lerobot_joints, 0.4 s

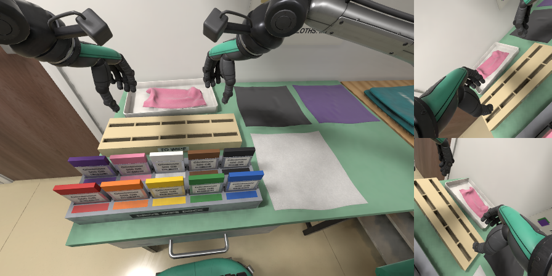R joints 107 56 -81 118 74 -70 47, 521 -108 980, 1 6 -100, 94 34 3, 57, tips 15 10 124, 21 83 126, 4 83 125, -13 84 121, -28 86 110. L joints 112 57 -87 119 75 -68 47, 523 115 980, 1 -5 -100, -94 34 -3, 57, tips 15 -11 124, 21 -83 125, 4 -83 126, -13 -84 122, -27 -86 109. Torso joints 179. Base. Head -10 38. Camera 174 -14 1218, 63 -14 -76, -17 -98 4
{"right_j1.pos": 107.0, "right_j2.pos": 55.8, "right_j3.pos": -81.5, "right_j4.pos": 118.5, "right_j5.pos": 73.5, "right_j6.pos": -70.1, "right_j7.pos": 46.8, "right_grip.pos": 60, "right_thumb_x.pos": 14.9, "right_thumb_y.pos": 10.3, "right_thumb_z.pos": 124.3, "right_index_x.pos": 20.7, "right_index_y.pos": 82.7, "right_index_z.pos": 125.5, "right_middle_x.pos": 4.0, "right_middle_y.pos": 82.9, "right_middle_z.pos": 125.4, "right_ring_x.pos": -12.7, "right_ring_y.pos": 83.6, "right_ring_z.pos": 121.3, "right_little_x.pos": -27.7, "right_little_y.pos": 85.9, "right_little_z.pos": 109.6, "left_j1.pos": 112.0, "left_j2.pos": 56.7, "left_j3.pos": -86.9, "left_j4.pos": 118.5, "left_j5.pos": 74.7, "left_j6.pos": -67.8, "left_j7.pos": 47.4, "left_grip.pos": 60, "left_thumb_x.pos": 14.8, "left_thumb_y.pos": -10.7, "left_thumb_z.pos": 124.3, "left_index_x.pos": 20.9, "left_index_y.pos": -82.9, "left_index_z.pos": 125.2, "left_middle_x.pos": 3.9, "left_middle_y.pos": -83.3, "left_middle_z.pos": 125.5, "left_ring_x.pos": -12.9, "left_ring_y.pos": -83.6, "left_ring_z.pos": 121.6, "left_little_x.pos": -27.5, "left_little_y.pos": -85.9, "left_little_z.pos": 109.3, "t1.pos": 179.1, "forward.pos": 0.0, "left.pos": 0.0, "turn_left.pos": 0.0, "pan.pos": -10.0, "tilt.pos": 38.1}

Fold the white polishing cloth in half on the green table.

{"right_j1.pos": 107.0, "right_j2.pos": 56.1, "right_j3.pos": -81.4, "right_j4.pos": 118.7, "right_j5.pos": 73.6, "right_j6.pos": -70.0, "right_j7.pos": 46.8, "right_grip.pos": 60, "right_thumb_x.pos": 15.1, "right_thumb_y.pos": 10.4, "right_thumb_z.pos": 124.0, "right_index_x.pos": 20.7, "right_index_y.pos": 82.9, "right_index_z.pos": 125.5, "right_middle_x.pos": 4.1, "right_middle_y.pos": 83.0, "right_middle_z.pos": 125.3, "right_ring_x.pos": -12.7, "right_ring_y.pos": 83.8, "right_ring_z.pos": 121.3, "right_little_x.pos": -27.7, "right_little_y.pos": 85.9, "right_little_z.pos": 109.6, "left_j1.pos": 112.0, "left_j2.pos": 56.5, "left_j3.pos": -87.0, "left_j4.pos": 118.6, "left_j5.pos": 74.6, "left_j6.pos": -68.0, "left_j7.pos": 47.6, "left_grip.pos": 60, "left_thumb_x.pos": 14.9, "left_thumb_y.pos": -10.9, "left_thumb_z.pos": 124.3, "left_index_x.pos": 20.9, "left_index_y.pos": -82.6, "left_index_z.pos": 125.2, "left_middle_x.pos": 3.9, "left_middle_y.pos": -83.1, "left_middle_z.pos": 125.5, "left_ring_x.pos": -12.9, "left_ring_y.pos": -83.8, "left_ring_z.pos": 121.6, "left_little_x.pos": -27.7, "left_little_y.pos": -85.6, "left_little_z.pos": 109.2, "t1.pos": 179.2, "forward.pos": -46.9, "left.pos": -69.3, "turn_left.pos": -1.0, "pan.pos": -10.1, "tilt.pos": 38.1}
